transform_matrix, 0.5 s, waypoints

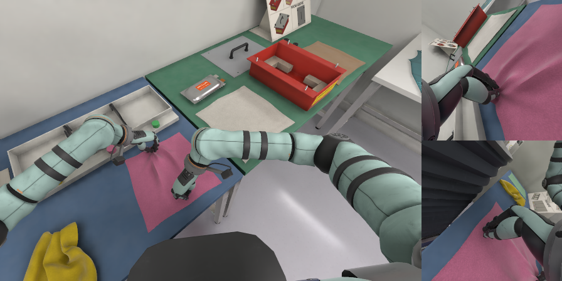R 306 43 21, -1 2 -100, -54 84 2, 0, tips 13 35 105, 21 42 105, 6 42 106. L 480 156 20, 1 -2 -100, -55 84 -2, 0, tips 14 -35 102, 19 -46 105, 5 -44 104. Base. Camera 115 -7 577, 57 -7 -82, -11 -99 1
right matrix: -0.840 -0.542 -0.013 0.306 -0.542 0.840 0.018 0.043 0.001 0.022 -1.000 0.021; gripper: 0.000; thumb: 0.013 0.035 0.105; index: 0.021 0.042 0.105; middle: 0.006 0.042 0.106
left matrix: -0.838 -0.545 0.009 0.480 -0.545 0.838 -0.017 0.156 0.001 -0.019 -1.000 0.020; gripper: 0.000; thumb: 0.014 -0.035 0.102; index: 0.019 -0.046 0.105; middle: 0.005 -0.044 0.104
base: 0.000 0.000 0.000

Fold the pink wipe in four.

right matrix: -0.840 -0.542 -0.013 0.305 -0.542 0.840 0.018 0.042 0.001 0.022 -1.000 0.052; thumb: 0.013 0.037 0.105; index: 0.020 0.042 0.105
left matrix: -0.838 -0.545 0.009 0.480 -0.545 0.838 -0.016 0.156 0.001 -0.019 -1.000 0.051; thumb: 0.015 -0.047 0.098; index: 0.018 -0.038 0.102; middle: 0.005 -0.038 0.101
